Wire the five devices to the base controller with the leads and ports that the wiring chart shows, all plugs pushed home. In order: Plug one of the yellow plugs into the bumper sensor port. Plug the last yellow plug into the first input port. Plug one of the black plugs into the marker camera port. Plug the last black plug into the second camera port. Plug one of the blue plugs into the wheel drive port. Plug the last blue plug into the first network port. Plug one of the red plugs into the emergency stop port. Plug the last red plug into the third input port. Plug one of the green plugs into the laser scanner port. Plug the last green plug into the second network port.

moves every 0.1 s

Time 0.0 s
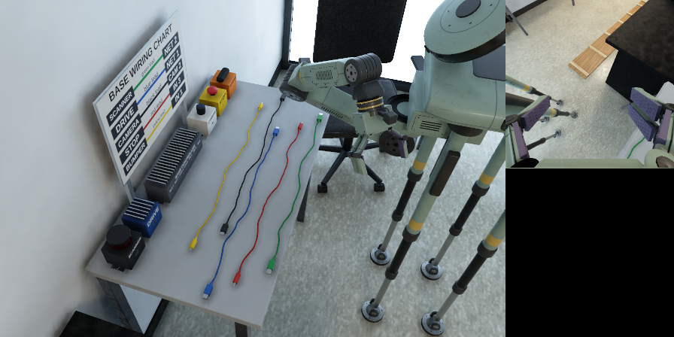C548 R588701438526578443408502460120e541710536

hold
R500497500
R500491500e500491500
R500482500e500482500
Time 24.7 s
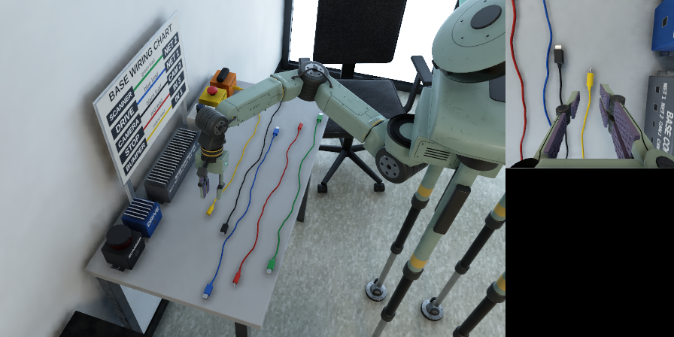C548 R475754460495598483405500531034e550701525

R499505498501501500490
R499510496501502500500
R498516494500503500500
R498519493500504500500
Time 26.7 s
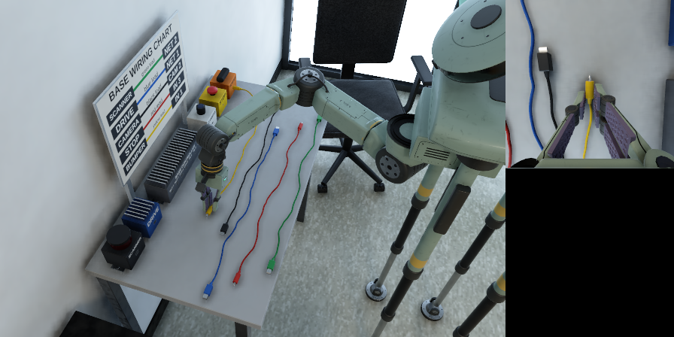C548 R474766456493599485407499537013e548705524

hold
R500495499
R500490500499501500500
R500489504497503501500
R500490508494507503500
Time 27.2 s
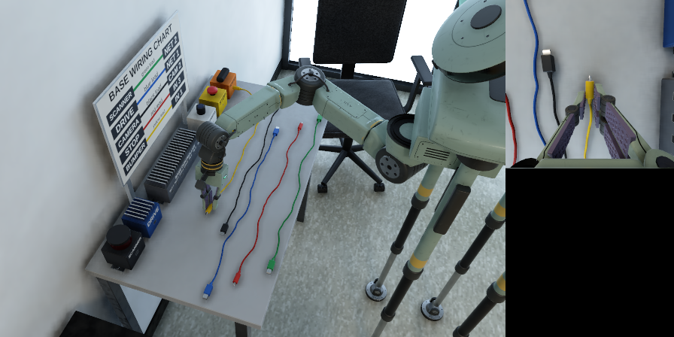C548 R474763457492598483408500539013e548704525

R500491511491511504500
R500491514489514505500e525512522
R500491515488515506500e528514523
R500493516489516507500e530512522
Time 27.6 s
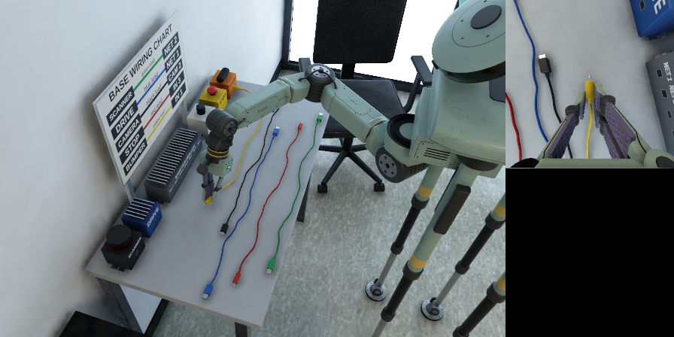C548 R474759462481594472417500555013e558708533

R501494516491516507500e530511520
R501495517492517507500e530508518
R501496517493517506500e529505516
R502497518494518506500e527502513
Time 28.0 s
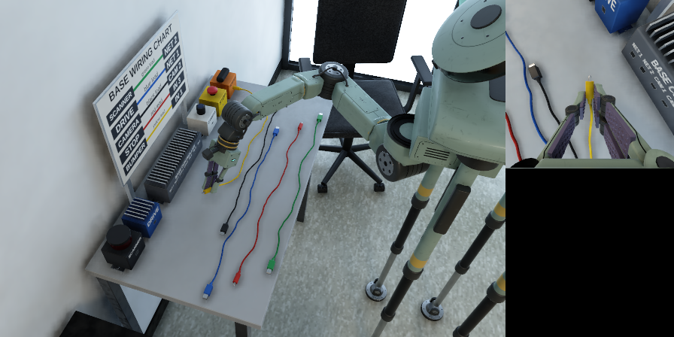C548 R474757469465588467432500573013e570711540

R502498518496519505500e524502511
R502498518497519504500e520498508
R502499518498519503500e515495505
R502500518499519502500
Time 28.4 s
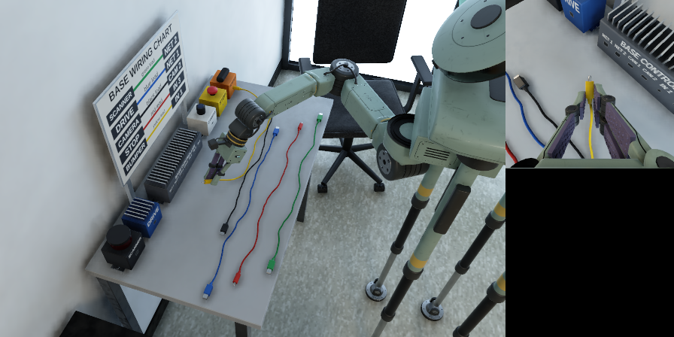C548 R475756476452584475454501589013e579710544

R503500518500520501500
R503500518500520500500
R502500519501520500500
R502501519501520499500
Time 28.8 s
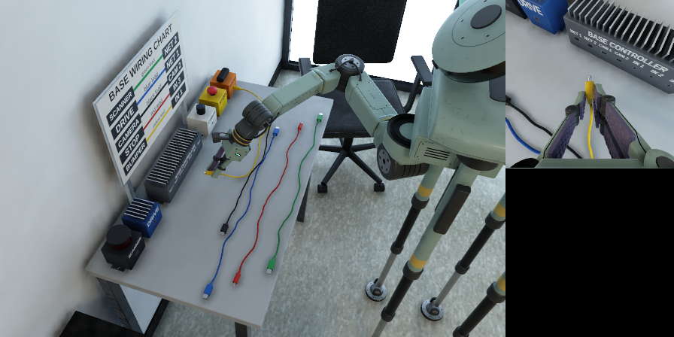C548 R476756484446583489481500598013e582707544

R501501518500520499500
R500501518500520499500
R499501517500520499500
R497502514500519500500
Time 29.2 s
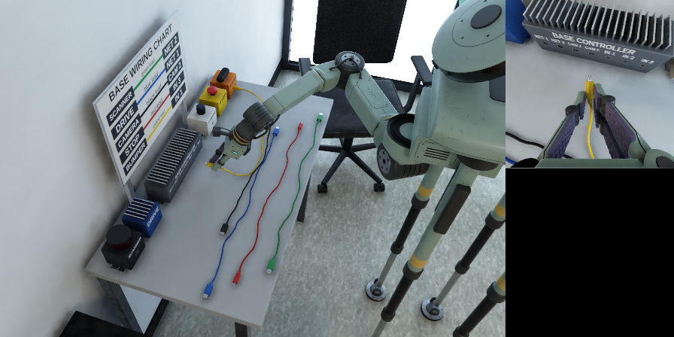C548 R476757491446584505510501600013e581704544

R496502510501517501500
R495501507501514501500
R495501504501509501500
R496501502500505500500
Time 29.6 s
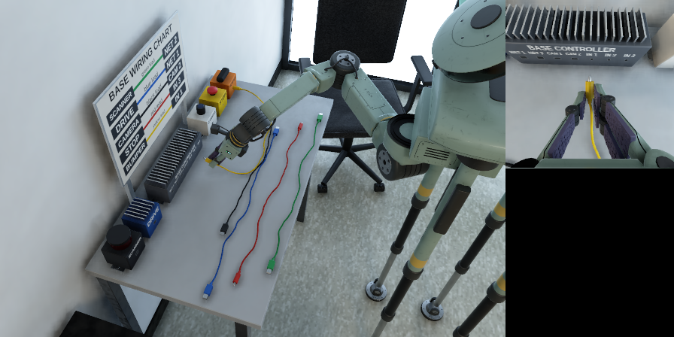C548 R474757494447583516529500596013e577702542

R498501501
hold
hold
hold
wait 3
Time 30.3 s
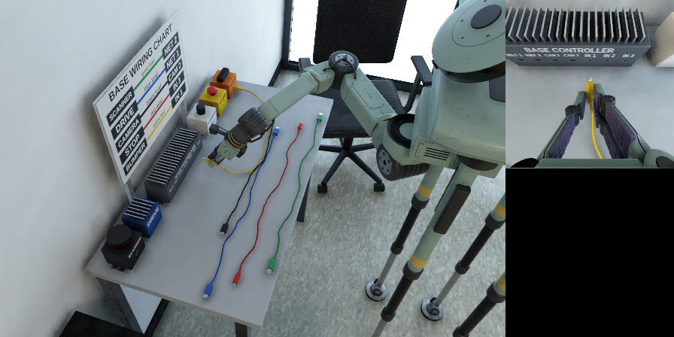C548 R474758495447583517531500595013e576703542

R496501501498500495500
R492503503497500490500
R488504504495500486500
R487504505495500483500
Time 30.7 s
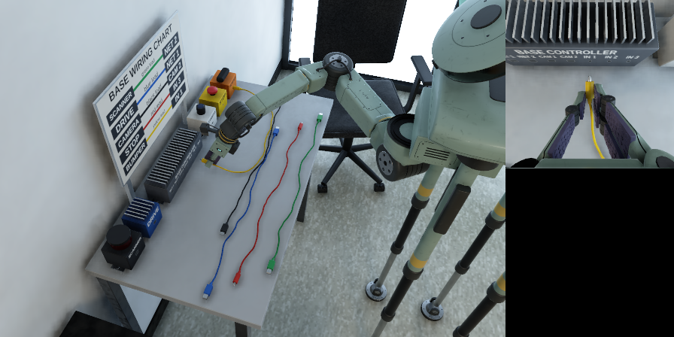C548 R470759496461591512531501595013e571702539

R486503504495500483500
R486503504495500484500
R487503504496500488500
R489502504498500492500
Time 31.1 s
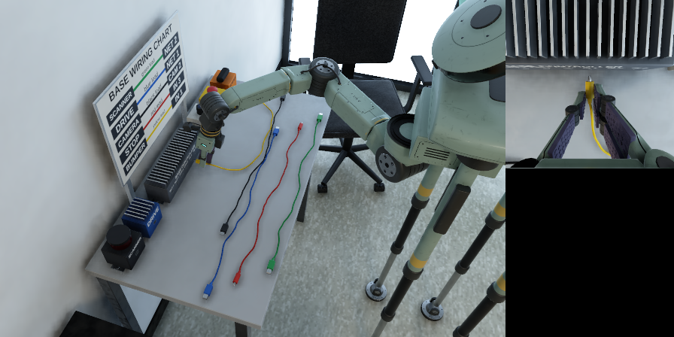C548 R465760498480598506531500595013e560703533

R492500503
R494499502500501499500
R495499502
R496500502
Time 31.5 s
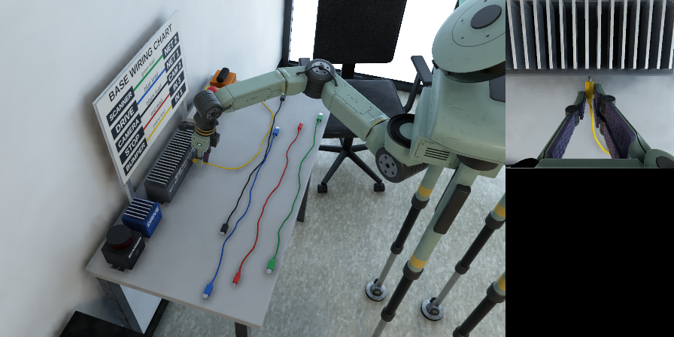C548 R463760499483598506532500595013e556703531

R496500501
R496500502
R496500501
hold
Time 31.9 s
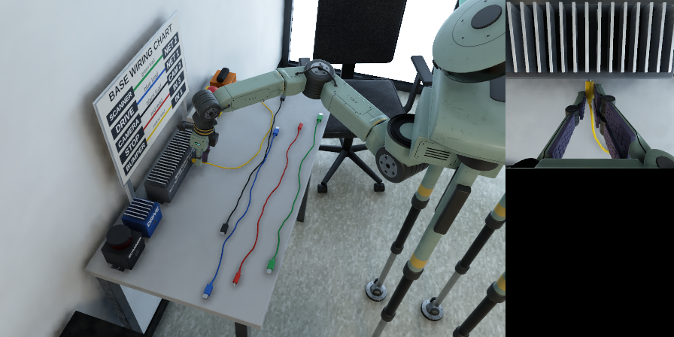C548 R462760499483598506532500595013e556703530

hold
R496500502
R494500502
R492500503
R491500503
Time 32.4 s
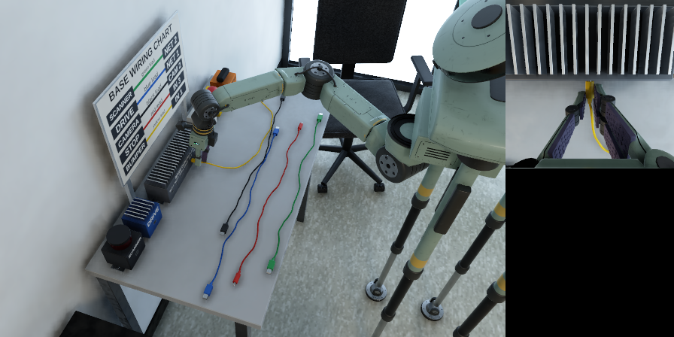C548 R461760499484599506532500595013e555703530

R491500503
R492500503
hold
hold
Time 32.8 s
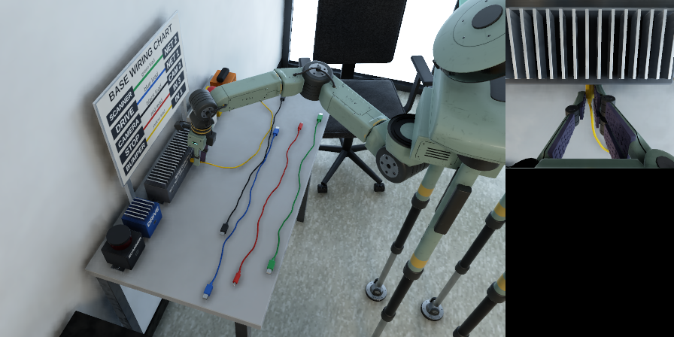C548 R460760499485599505531500595013e554703529

R495500502
R498500501
R500500501
R501500500
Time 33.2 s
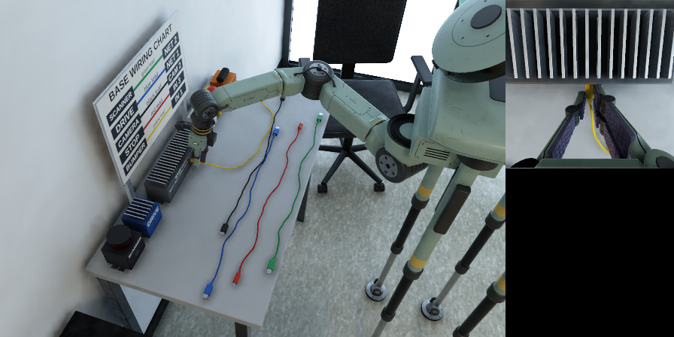C548 R460760499483598506531500595013e555703530

R501499500500500501500
hold
R500499500
hold
hold
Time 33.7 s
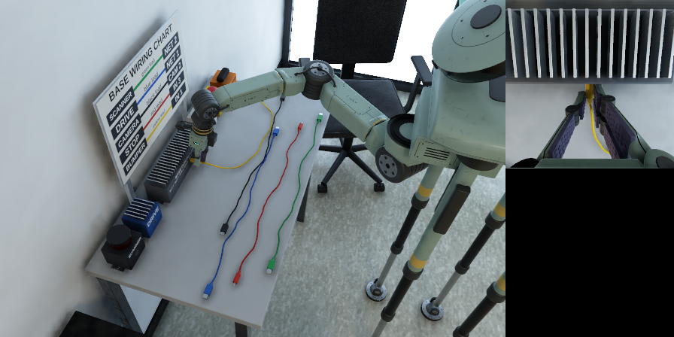C548 R460760499482598506531500595013e555703530

R500499500500500500510
R500499500500500500508
hold
hold
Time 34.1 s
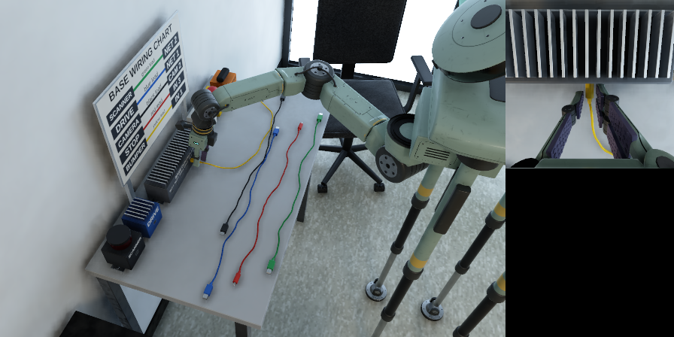C548 R460760499482598506531500595021e555703530

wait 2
R503492499
R506484499500500501513
R510477498501503503500
R515476500503506506500
